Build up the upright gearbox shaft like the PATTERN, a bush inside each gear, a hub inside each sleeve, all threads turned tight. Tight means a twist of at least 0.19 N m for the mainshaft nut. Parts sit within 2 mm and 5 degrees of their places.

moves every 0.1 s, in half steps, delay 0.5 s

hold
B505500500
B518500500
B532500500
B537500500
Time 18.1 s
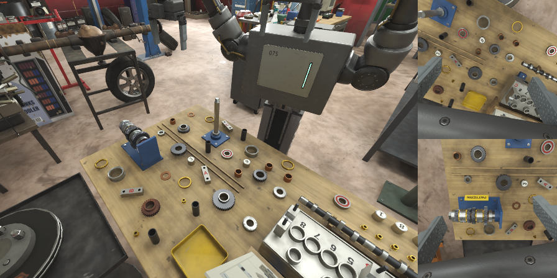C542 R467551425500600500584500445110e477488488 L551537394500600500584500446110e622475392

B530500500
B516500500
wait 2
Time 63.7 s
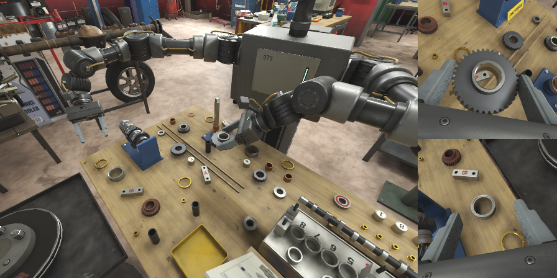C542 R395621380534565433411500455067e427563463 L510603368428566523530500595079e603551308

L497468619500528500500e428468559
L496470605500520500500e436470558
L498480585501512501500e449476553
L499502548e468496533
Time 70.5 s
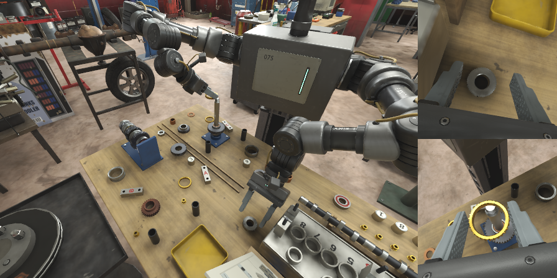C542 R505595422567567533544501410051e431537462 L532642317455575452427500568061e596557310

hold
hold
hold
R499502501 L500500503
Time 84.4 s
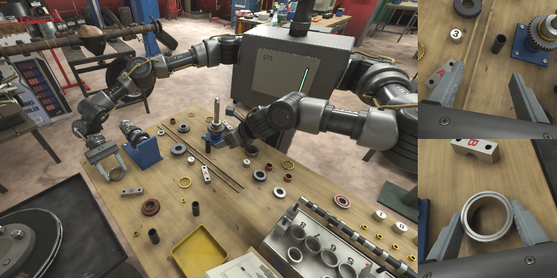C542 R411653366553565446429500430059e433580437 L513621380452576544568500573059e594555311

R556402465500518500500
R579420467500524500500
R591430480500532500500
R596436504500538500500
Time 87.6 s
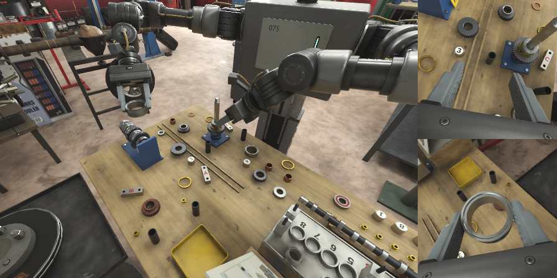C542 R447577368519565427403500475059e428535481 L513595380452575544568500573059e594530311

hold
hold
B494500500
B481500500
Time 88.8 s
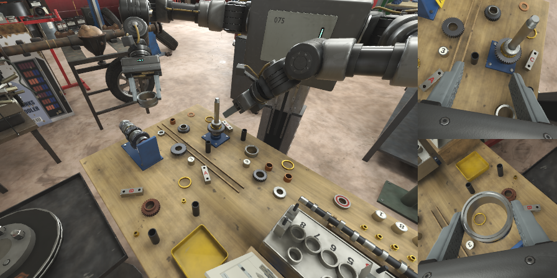C542 R456576381519566427403500475059e435531491 L522594393452575545568499573059e601527322

L497502494 B486500500
B498500492
B501500477
B500500459
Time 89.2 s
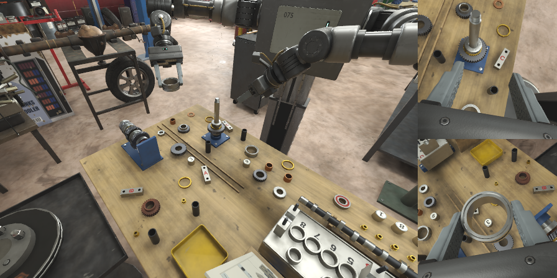C542 R469575402519565426403500475059e448531512 L535593414452575544568500574059e614527342

R496498507 L496500507 B500500447
R500494516 B500500441
B500500441
B500500449
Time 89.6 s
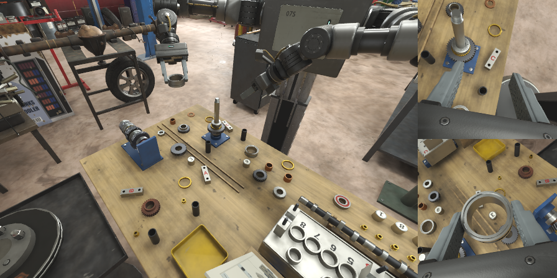C542 R472575407518565426403500476059e452531519 L538593419452575545568500573059e617527348

B500500465
R502500492 L502500492 B500500484
R504498493
hold
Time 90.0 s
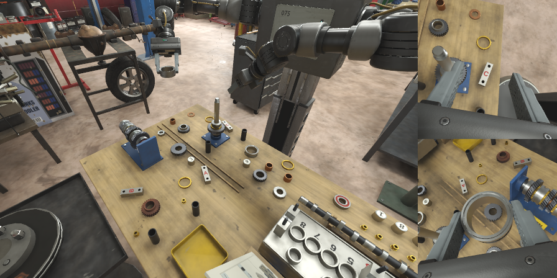C542 R461575428507565425400500490059e459531542 L528593430459575552578500562059e597527349

L503498499
hold
hold
hold
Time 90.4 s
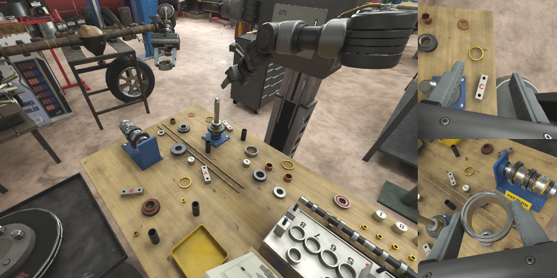C542 R455576445499565424400500502059e467532559 L522593439466576556585500553059e582527351

hold
R503472499500498500500 L517510484500500500509
R508450497500492500500 L535524466
R540456484500478500500 L557538446
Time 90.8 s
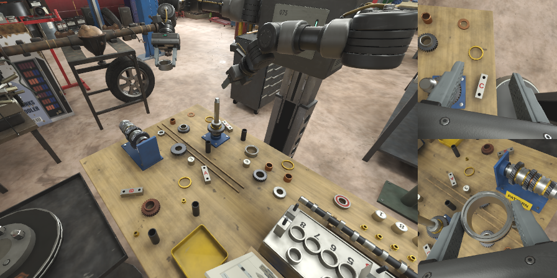C542 R456575445499565424400500501059e466531559 L522593439465575556585500553059e582527351

R577480468500466500500 L573550432
R601516455500458500500 L582556423
R612542452500456500500 L583558421e605540448
R616556454500456500500 L581558420e611534458
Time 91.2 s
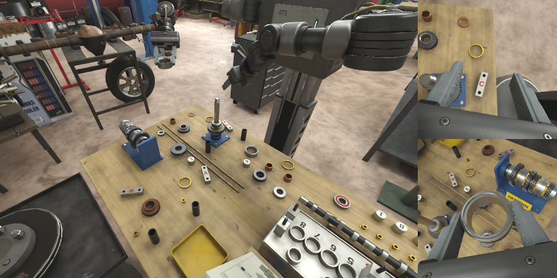C542 R456572445500565424400500500059e466531559 L524595437466576556585500553067e583527350

R615556455500458500500 L582558423e617536465
R615556455500456500500 L584558424e619534473
R612554456500458500500e486518410 L582556423e615526482
R601552460501466498500 L583558421e610522491
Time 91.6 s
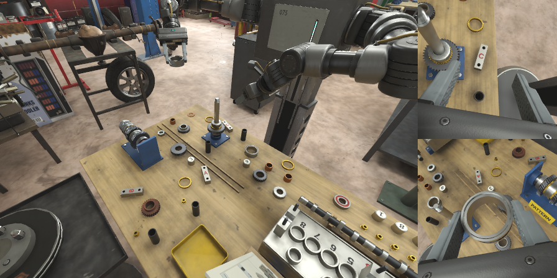C542 R472571438518566427403500475059e464529553 L539605423465575556585500553068e599536339

R582548468500474500500 L582558423
R549546483500484500500 L581558425
R518540496 L578558427
R501524503 L565558439
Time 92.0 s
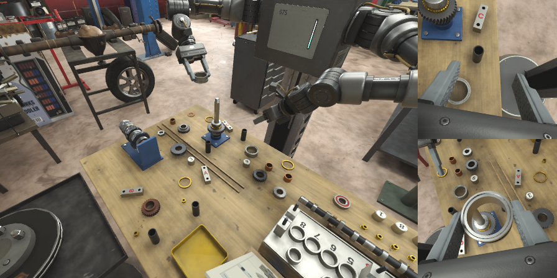C542 R496583428540566436416499446059e460533537 L557617407465575556585500553068e624543332

R499508502 L548556455
L526552475
L509544491
L501526498
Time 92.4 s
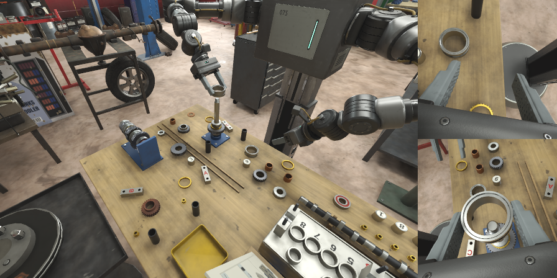C542 R511593422550566444426500433059e459538521 L574630390465575556585500553068e648548331

hold
hold
hold
hold
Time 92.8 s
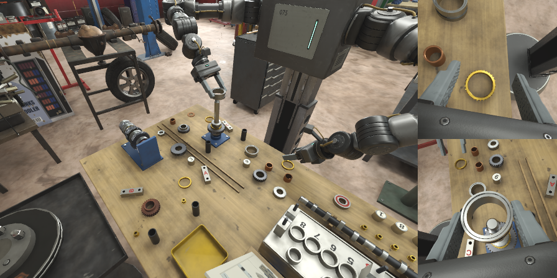C542 R511596422550566444425500433059e459540521 L583641382465575556585500553068e658552333

R497502501
R496508503
R498520504 L499500502
R499536502
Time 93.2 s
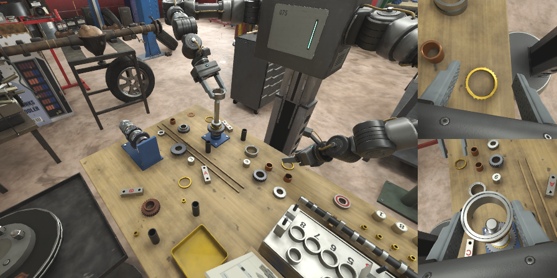C542 R511596422550566444425500433059e459540521 L583643382465575556585500553068e657553333

R500560500
R500584500 L500504500
R502600501 L498522499
R500600500e509556491 L497540501e480516499
R500584500e507544495 L499546502
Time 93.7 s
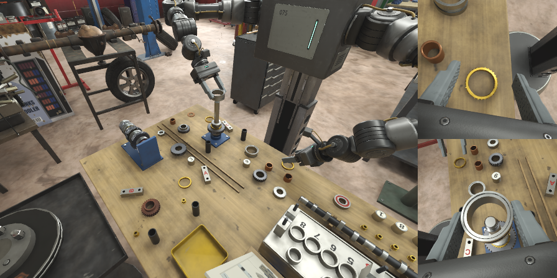C542 R510598422550566444426500433059e459541521 L583643382465575556585500553068e657553333

R499562502e507534495 L500540500
R501542503e505526498 L503524499
R502526501e504516497 L503508499499500502472
R500526500e504516497
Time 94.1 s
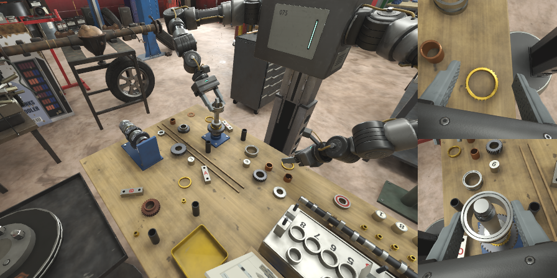C542 R510614422550566444426500433059e460551520 L582645382465575556585500553068e656554333

R500526500e504514497 L500498500500500500500
R500518500e503510499
Re500502500
R502502501500500500500
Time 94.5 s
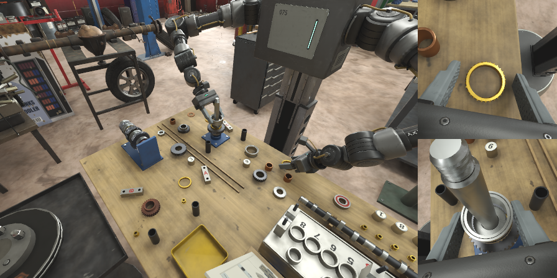C542 R510628422550566444425500433059e461559518 L582653382466575556585499553068e652558333

hold
L500500500
hold
hold
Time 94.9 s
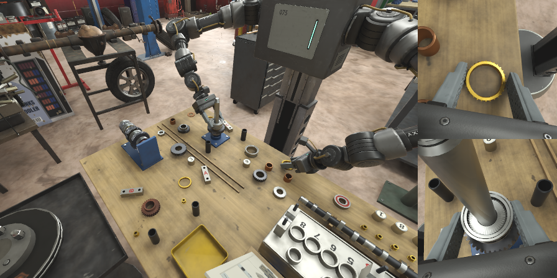C542 R510633422550566444425500433059e462562518 L582653382465575556585500553051e653558333

R500498500500500500500
hold
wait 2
R500500500500500500513 L500472500
L500442500
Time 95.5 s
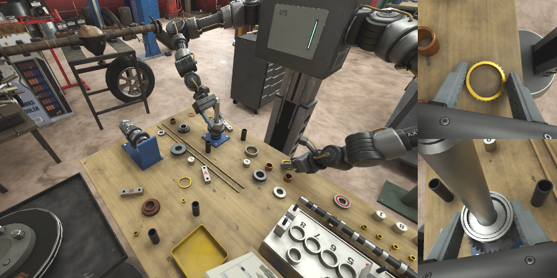C542 R510633422550565443425500433059e462562518 L582653382465575556585500553051e653558333

R498500504 L496410503
R494500508 L487390509
R483496520 L455394526
R470492532502502501500 L425412545e437466488
R445488550504506502500 L404430556e401468487
R418490564505510503500 L395438561
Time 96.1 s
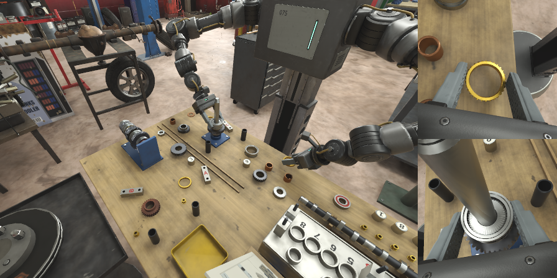C542 R510633422550566444425500433066e462562518 L582645382465576556585500553051e655555333

R399498565506512505500 L396442563
R390506556506512505472 L398442563
R387512550507514504500 L399444561
R384514546507514504500 L396442559
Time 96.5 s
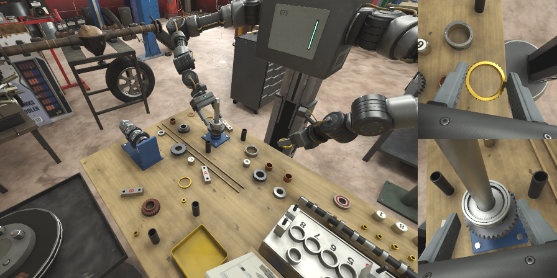C542 R506632427549566444425500434072e461561522 L571625388465575556585500553051e652546331

R384514546506512505500 L396442559e389462533
R389516546508512506500e499484511 L395442561e387458541
R409524541507510504500e497490496 L398444563
R432532528505508503500 L400444559
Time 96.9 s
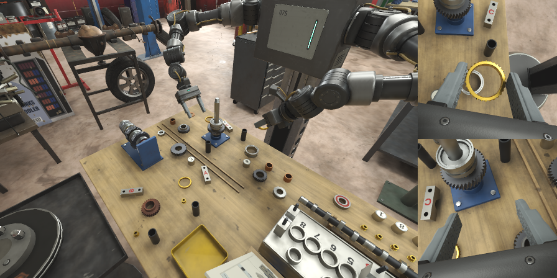C542 R484632440542570442419500441062e461555536 L549612401466576556585500553051e627541331

R466540514 L411456551
R489536503 L424466544
R500524500 L452494527
L480518512
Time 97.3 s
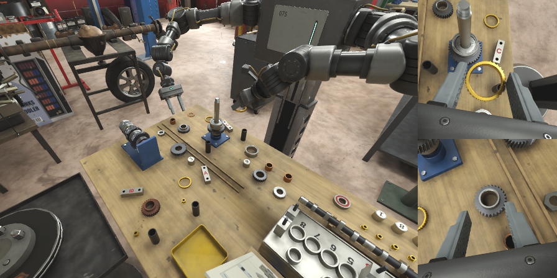C542 R460635450535574443414500449044e462553541 L527601414466576556585499553051e603534338

L497520501
L501508498
hold
hold
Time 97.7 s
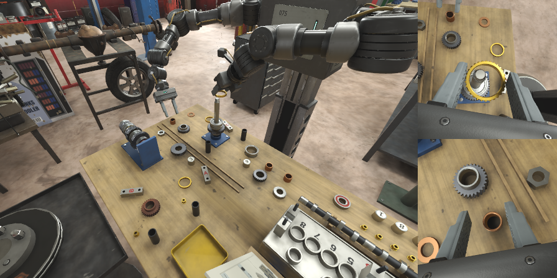C542 R454643453533575443413501451044e462555538 L510592425466576556585500553051e585528349

L501500503
L502500501
hold
L503500499
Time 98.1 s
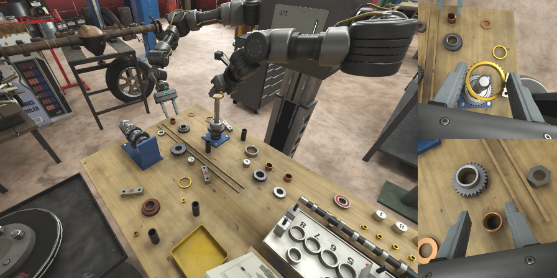C542 R454643453533575443413500451044e462555538 L508595425465575556585500553051e582530350

hold
L502500501
hold
hold
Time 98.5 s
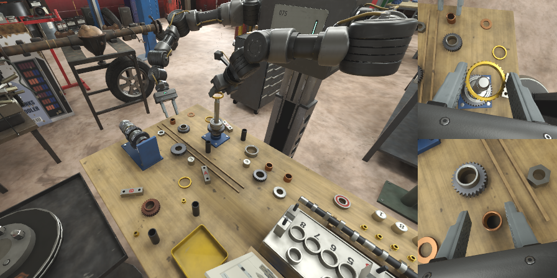C542 R454643453533575443413500451044e462555538 L508596425465575556585500553051e582530350

hold
L498502499
L498506499
L498520499
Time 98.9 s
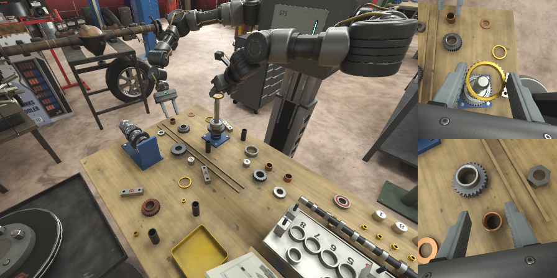C542 R454643453533575443413500451044e462555538 L508596425465575556585500553051e582530350

L500534500
L500558500
R500502500 L501580498
R498516499 L500594500
R497532496 L500592500e494556508
